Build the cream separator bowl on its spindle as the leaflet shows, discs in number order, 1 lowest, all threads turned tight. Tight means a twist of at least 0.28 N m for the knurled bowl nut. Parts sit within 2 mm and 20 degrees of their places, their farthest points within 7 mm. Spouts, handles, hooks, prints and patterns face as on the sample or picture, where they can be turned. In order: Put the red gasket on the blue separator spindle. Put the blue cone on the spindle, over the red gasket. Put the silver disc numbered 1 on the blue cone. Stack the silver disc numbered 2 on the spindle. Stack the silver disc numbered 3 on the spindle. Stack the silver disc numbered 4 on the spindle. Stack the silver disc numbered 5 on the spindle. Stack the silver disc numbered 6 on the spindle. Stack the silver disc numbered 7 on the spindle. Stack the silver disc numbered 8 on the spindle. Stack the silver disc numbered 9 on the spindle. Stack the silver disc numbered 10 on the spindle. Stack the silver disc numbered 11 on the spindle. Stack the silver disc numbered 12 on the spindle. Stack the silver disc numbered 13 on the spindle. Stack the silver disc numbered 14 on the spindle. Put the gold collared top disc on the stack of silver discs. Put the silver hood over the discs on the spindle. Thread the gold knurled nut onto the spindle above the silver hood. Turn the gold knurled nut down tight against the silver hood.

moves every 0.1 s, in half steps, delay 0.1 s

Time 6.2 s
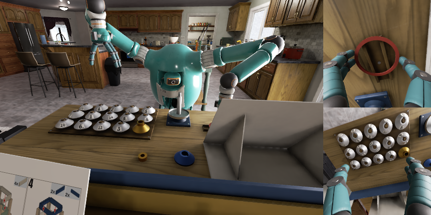C525 R434532437501600500595499469126t500425646i512574647m488574647e407488506 L575606416501600502456502410100t500560646i512443646m488443646e633513447

Lt500499500i500501500m500501500
Lt500493501i500502501m500504501
L500496500t500490501i500504501m500506501
L500476500t500492501
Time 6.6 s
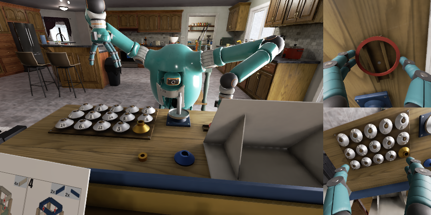C525 R434532437501600500595499469126t500425646i512574647m488574647e407488506 L575606416501600502456502410099t500559646i512444647m488444647e633513447

L497450500t500492501i500507501m500508501
L484428508
L470418515
L451420523t500491501i500506500e481468495
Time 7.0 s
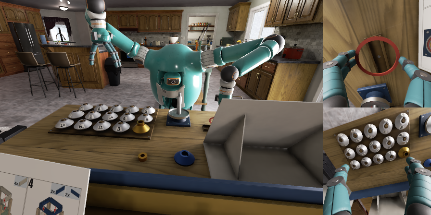C525 R434532437501600500595499469126t500425646i512574647m488574647e407488506 L573594417501600502456502410098t500559646i512445647m488444647e635511450

L435426531e468464483
L428428533e460466476
L428430533e454462477
L428432533
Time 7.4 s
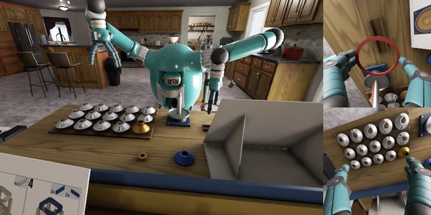C525 R434532437501600500595499469126t500425646i512574647m488574647e407488506 L559578423501600501456502410098t500559646i512445647m488445647e627502445

L427434534
L420446537
L415458540
L411474542e418458479
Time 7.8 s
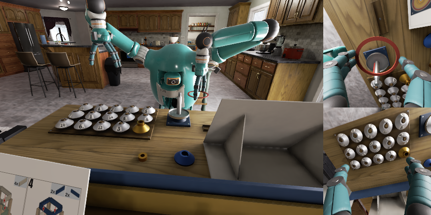C525 R434532437501600500595499469126t500425646i512574647m488574647e407488506 L542564431501600501456502410098t500559646i512445647m488445647e613494440

L414490539502502501500e415464482
L437510529
L464526517502500501500
L487520507
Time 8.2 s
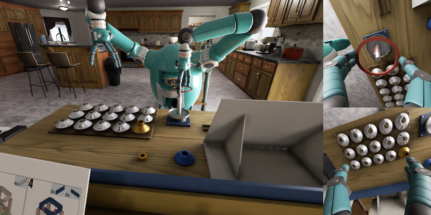C525 R434532437501600500595499469126t500425646i512574647m488574647e407488506 L526564439501600502455502411098t500559646i512445647m488445647e598489437

L497508500
hold
L500500500
L500504500500500503500
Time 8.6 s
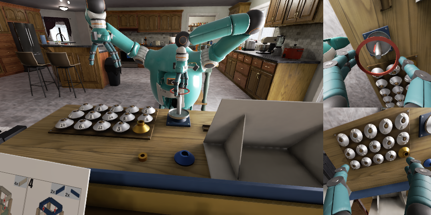C525 R434532437501600500595499469126t500425646i512574647m488574647e407488506 L525566439501600502455502410098t500559646i512445647m488445647e598489436

L502524497506500512500
L507544495510500523500
L509558495512500530500
L509562495514500531500
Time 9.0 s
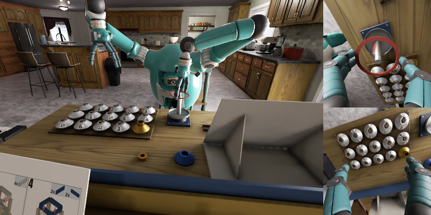C525 R434532437501600500595499469126t500425646i512574647m488574647e407488506 L526574439486599509455502411098t500559646i512445647m488445647e606497435

L509564495514500531500
L508564493512498530500e552548505
L507558495508498519500
L501550498504500508500t500493500i500504500m500505500
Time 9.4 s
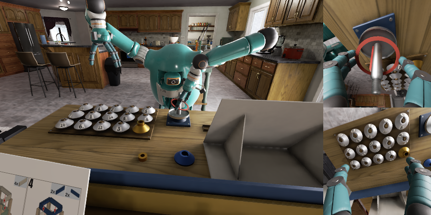C525 R434531437501600500595499469126t500425646i512574647m488574647e407487506 L527588438467593517456501410098t500559646i512445647m488445647e616507435

L500540500t500498500i500501500m500502500
L500526500t500501500i500499500m500499500
L500512500t500502500i500498500m500498500
Lt500503500i500497500m500497500
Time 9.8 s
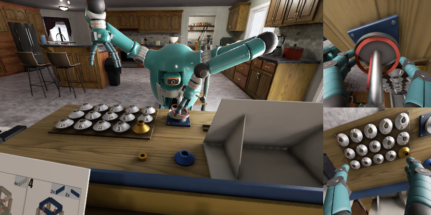C525 R434532437501600500595499469126t500425646i512574647m488574647e407488506 L527594438466592518455501411101t500561645i512443646m488443647e616510433

Lt500504500i500496500m500496500
Lt500503500i500495500m500496500
Lt500501500m500497500
Lt500499500
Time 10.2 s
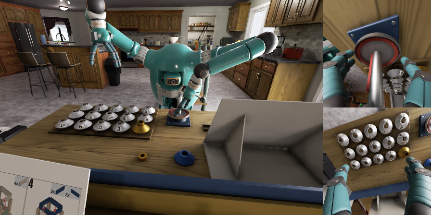C525 R434532437501600500595499469126t500425646i512574647m488574647e407487506 L527594438466592518455501411109t500565645i512439647m488439647e616510433

hold
L500496500
L500474500
L503452500498500499500
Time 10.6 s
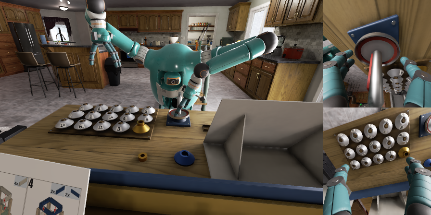C525 R434532437501600500595499469126t500425646i512574647m488574647e407488506 L527592438466592518455501411108t500563645i512438647m488439647e616509434

L512446494495500491500
L524448489490500480500
L534454483487500472500e490460513
L538458481485500468500
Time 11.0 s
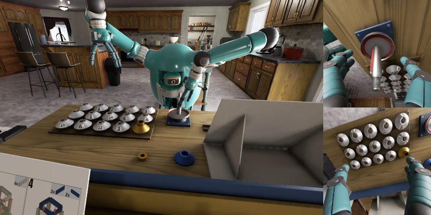C525 R434532437501600500595499469126t500425646i512574647m488574647e407488506 L532580435478597511456500410108t500563645i512438647m488438647e616503437

L536462477483500466500
L529468472483498469500
L514486463490486480500
L497502449497472490500t500495500i500504500m500504500
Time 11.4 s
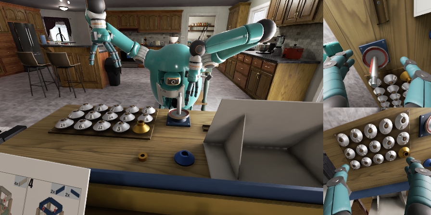C525 R434532437501600500595499469126t500425646i512574647m488574647e407488506 L538574429499600500460500409109t500563645i512438647m488438647e611497437

L486512440500464497500t500487500i500512500m500511500
L478516437500462500500i500512500m500511500e468502483
L477520439500464500500t500492500i500512500m500511500e464502482
L475518437500464500500t500496500i500512500m500511500e462506480
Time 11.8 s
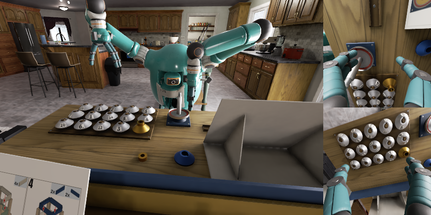C525 R434532437501600500595499469126t500425646i512574647m488574647e407488506 L534577415500600500486500401085t500551645i512450646m488450647e604498433

L477518436500462500500t500496500i500512500m500512500e460510479
L478520437499462502500t500494500i500512500m500512500e462512480
L478518437499464502500t500492500i500512500m500512500
L478518437500464500500t500491500i500512500m500512500
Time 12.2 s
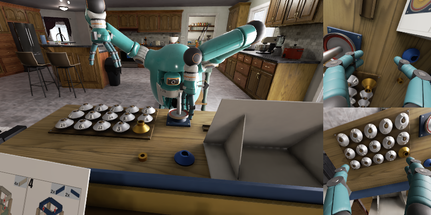C525 R434532437501600500595499469126t500425646i512574647m488574647e407488506 L529581401500600501514501401065t500545645i512464647m488464647e596500429

L478518437500462500500t500491500i500511500m500511500
L477520439500462500500t500488500i500505500m500505500
L478518437499464502500t500488500i500504500m500505500
L478518437499464502500t500499500i500501500m500502500
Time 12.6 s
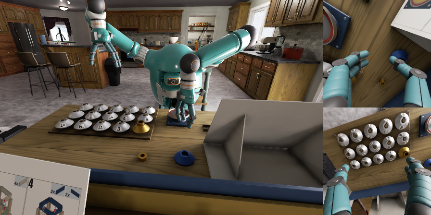C525 R434532437501600500595499469126t500425646i512574647m488574647e407488506 L524585387500600501542501409042t500532646i512474647m488473647e586505425

L477518436500464500500t500498499i500505499m500505499
L477520436498464499500t500496500i500501500m500501500
L478526440498462499500t500495500
L482532448500462500500t500496500
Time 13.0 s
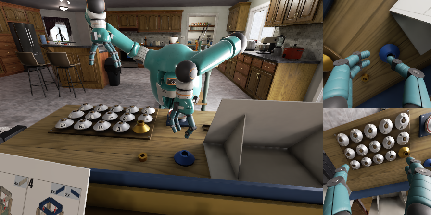C525 R434532437501600500595499469126t500425646i512574647m488574647e407488506 L519590374500600501565500424036t500529645i512476646m488476647e574513422

L487538465500464500500i500501500m500501500
L493538479498470499500t500498500i500499500m500499500
L497524490497482500500
Li500499500m500499500
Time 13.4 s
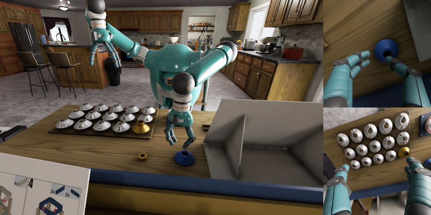C525 R434532437501600500595499469126t500425646i512574647m488574647e407488506 L517597368500600500580500440034t500526645i512475646m488475647e568519420

hold
L500500500500500500500
hold
L500502500
L503514500
L504528501
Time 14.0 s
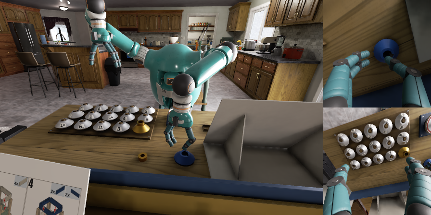C525 R434532437501600500595499469126t500425646i512574647m488574647e407488506 L517598368500600500580500441034t500526645i512475646m488475647e568520420

L504532501
L501528498
L500528500
L500524500
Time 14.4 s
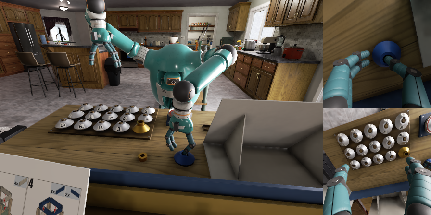C525 R434532437501600500595499469126t500425646i512574647m488574647e407488506 L518604368500600500580500441034t500526645i512475646m488475647e568523420

L500514500
hold
hold
Lt500496500i500504500m500505500
Li500505500
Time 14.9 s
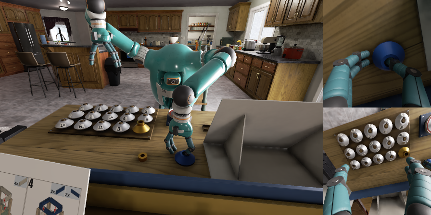C525 R434532437501600500595499469126t500425646i512574647m488574647e407488506 L518607368500600500580500440034t500526645i512475646m488475647e568524419

Lt500496500m500505500
Lt500496500i500505500m500506500
L500500500t500496500i500505500m500505500
Lt500496500i500505500m500506500
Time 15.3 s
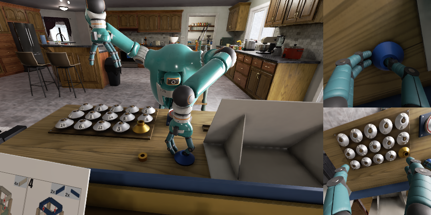C525 R434532437501600500595499469126t500425646i512574647m488574647e407488506 L518607368500600500580500440023t500521645i512481647m488482647e568524419

Lt500495500i500505500m500506500
Lt500499500i500501500m500501500
Lt500495498i500503499m500503498
Lt500491496i500506497m500506497
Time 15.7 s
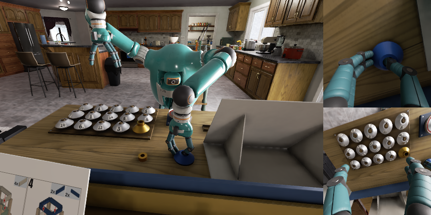C525 R434532437501600500595499469126t500425646i512574647m488574647e407488506 L518607368500600500580500440019t500519646i512483647m488484647e568524419

Lt500489496i500508497m500509497
Lt500490496
Lt500490496i500508497
hold
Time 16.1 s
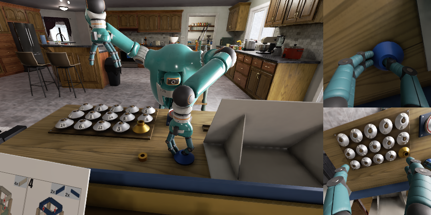C525 R434532437501600500595499469126t500425646i512574647m488574647e407488506 L518607368500600500580500440017t500518645i512484646m488484647e568524419

Lm500509496
L500498500
L500482500
L500460500500502500500
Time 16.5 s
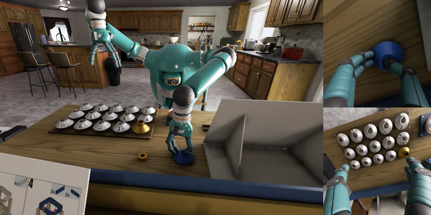C525 R434532437501600500595499469126t500425646i512574647m488574647e407488506 L518607368500600500580500440016t500517645i512484646m488484647e568524420

L500432500500510500500
L500410500500516500500e504450511
L502398501500520500500
L502394504500522500500
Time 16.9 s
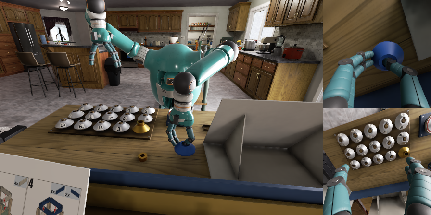C525 R434532437501600500595499469126t500425646i512574647m488574647e407488506 L518590368500600500575500434016t500517645i512484646m488484647e569514422

L502392501500522500500
L503392502500522500500
L503392502500522500500
L503390502500522500500
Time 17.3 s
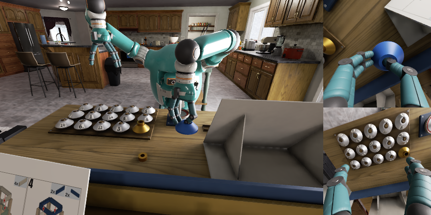C525 R434532437501600500595499469126t500425646i512574647m488574647e407488506 L519567369500600500563500422016t500517645i512484646m488484647e570505425

L502394504500522500500
L505396507500522500500
L523410523501524498500
L542428543500526500500
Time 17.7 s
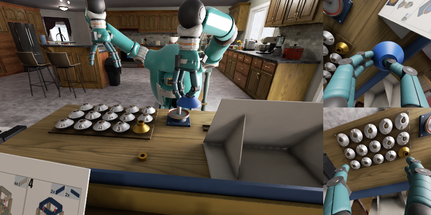C525 R434532437501600500595499469126t500425646i512574647m488574647e407488506 L520543370499600500549500413016t500517645i512484646m488484647e568497428

L561460558498524499500e600450528
L571494568500522500500
L570526570500522500500
L565548566500522500500
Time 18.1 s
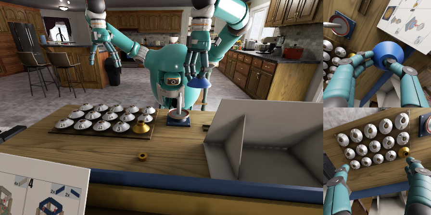C525 R434532437501600500595499469126t500425646i512574647m488574647e407488506 L534537383500600500532500405016t500517645i512484646m488484647e592490434

L557562560501522498500
L552574556501522498500
L550580552500522500500
L552580551502522501500e568526523
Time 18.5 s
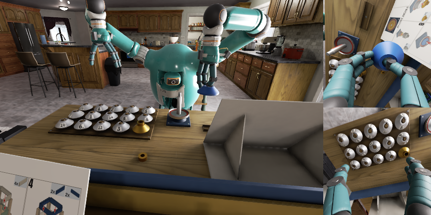C525 R434532437501600500595499469126t500425646i512574647m488574647e407488506 L546552396500600499516499401016t500517645i512484646m488484647e611495438

L552580551503522500500
L549578551500520500500
L550580552500520500500
L550580552500522500500
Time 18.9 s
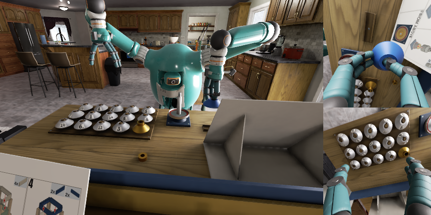C525 R434532437501600500595499469126t500425646i512574647m488574647e407488506 L558570408500600500500500400016t500517645i512484646m488484647e625502444

L552580551500522500500
L550580549500522500500
L547578547501520498500
L541576542501520498500
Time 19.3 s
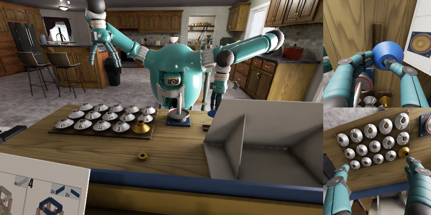C525 R434532437501600500595499469126t500425646i512574647m488574647e407488506 L569588419500600500483500401016t500517645i512484646m488484647e635510451

L526566528500516500500
L513554513500512500500
L505532504
L502510501500502500500
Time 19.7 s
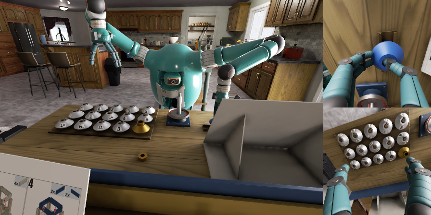C525 R434532437501600500595499469126t500425646i512574647m488574647e407488506 L574601424500600501472501404016t500517645i512484646m488484647e637513451

hold
hold
L498504493507500498500e484490485
L495510486511500496500t500493498i500506498m500507498
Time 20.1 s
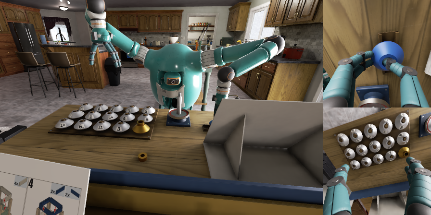C525 R434532437501600500595499469126t500425646i512574647m488574647e407488506 L574602424500600501472501404016t500517645i512484646m488484647e636513450

L496508489508500496500t500498499i500502499m500502499
L498508499t500501500i500499500m500499500
Lt500502500i500498500m500498500
L502500504t500502500i500497500m500497500
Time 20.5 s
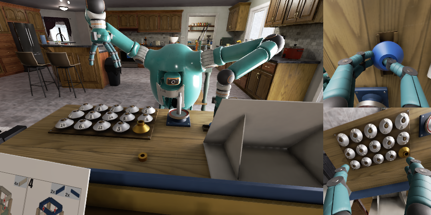C525 R434532437501600500595499469126t500425646i512574647m488574647e407488506 L574603423502600506472506404018t500519645i512484646m488484647e633512447

L502494504t500502500
L500486503t500503500i500496500m500496500
L500476503t500512500i500488500m500487500
L502470501t500520500i500480500m500480500
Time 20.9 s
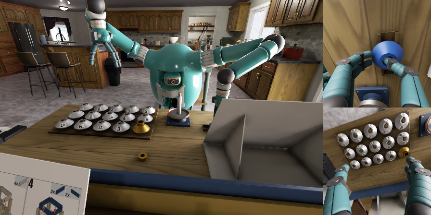C525 R434532437501600500595499469126t500425646i512574647m488574647e407488506 L574601423502600506472506404026t500522645i512480646m488480647e635512449

L500470500t500525500i500475500m500474500
L498476499t500522500i500477500m500477500
L498486496499500502500t500516500
L497496490497502500500t500507500
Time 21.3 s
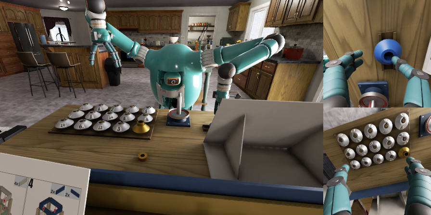C525 R434532437501600500595499469126t500425646i512574647m488574647e407488506 L574595423502600506472506404079t500549646i512453647m488453647e636511451

L497502485497502500500
L495504481497502500500
L493504479496502502500
L495504481
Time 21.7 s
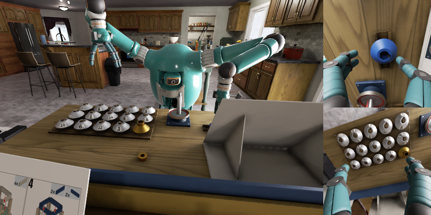C525 R434532437501600500595499469126t500425646i512574647m488574647e407488506 L573596420502600503470504405088t500553646i512449647m488449647e635511449

L497504485497502500500
L497502490497504500500
L499500494499502502500
L500500497
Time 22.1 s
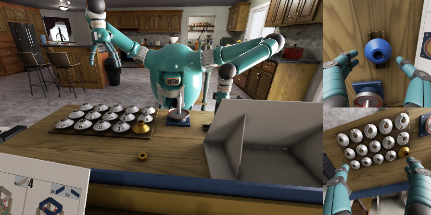C525 R434532437501600500595499469126t500425646i512574647m488574647e407488506 L572596417501600502468502405088t500553646i512449647m488449647e634511448

hold
hold
L502522501
L504542501
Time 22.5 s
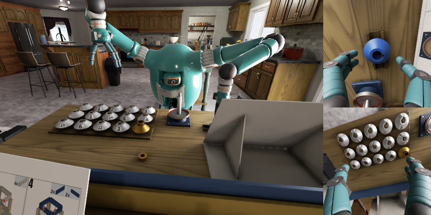C525 R434532437501600500595499469126t500425646i512574647m488574647e407488506 L572598417501600502469502405088t500553646i512449647m488449647e634511448

L504546501
L502540501e485502486
L500524500e493500492
Le497500498
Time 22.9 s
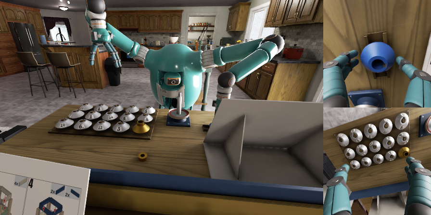C525 R434532437501600500595499469126t500425646i512574647m488574647e407488506 L573606417501600502468502405088t500553646i512449647m488449647e632513445

hold
hold
Lt500494500i500504500m500503500
Lt500493500i500505500m500504500
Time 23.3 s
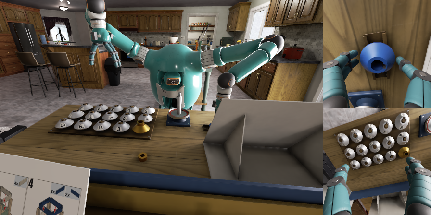C525 R434532437501600500595499469126t500425646i512574647m488574647e407488506 L573606417501600502469502405086t500552646i512449647m488449647e632512445

Li500505500
Lt500498500i500505500m500504500
Li500505500m500504500
Lt500499500i500501500m500504500
Lt500503500i500499500m500504500
Li500499500m500505500
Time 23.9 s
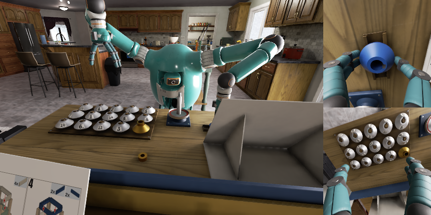C525 R434532437501600500595499469126t500425646i512574647m488574647e407488506 L573606417501600502469502405076t500547646i512455647m488455647e632512445

Lt500498500i500502500m500501500
Lt500491500i500507500m500504500
Lt500485499i500511499m500508499
Lt500486499i500510499m500511499
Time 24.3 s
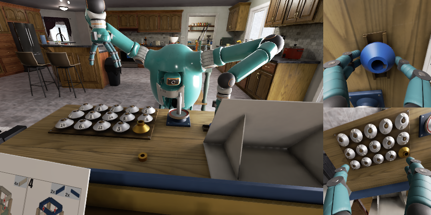C525 R434532437501600500595499469126t500425646i512574647m488574647e407488506 L573606417501600502469502405073t500547646i512456647m488457647e632512445

L500496500t500486499i500512499m500513499
L500474500500502500500t500485499
L499452502500506500500
L499452502500518500500
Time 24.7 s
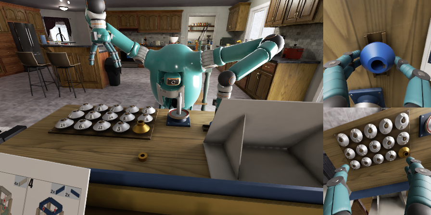C525 R434532437501600500595499469126t500425646i512574647m488574647e407488506 L572601417500600502467502406072t500546646i512457646m488457647e633511447

L498464503500530500500
L493470502500538500500
L490472503500540500500
L488472506500538500500
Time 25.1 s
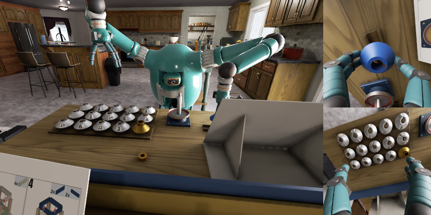C525 R434532437501600500595499469126t500425646i512574647m488574647e407488506 L571594417501600501443501418072t500546646i512457646m488457647e634510449

L485474509498538499500
L481474508500538500500
L478476508500538500500
L477476510500538500500e489484494
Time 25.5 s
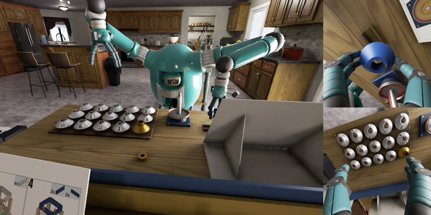C525 R434532437501600500595499469126t500425646i512574647m488574647e407488506 L567588419501600501422501437072t500546646i512457646m488457647e633509448

L479476511500538500500e487482495
L479476511500538500500
L480478510500538500500
L478476508500538500500
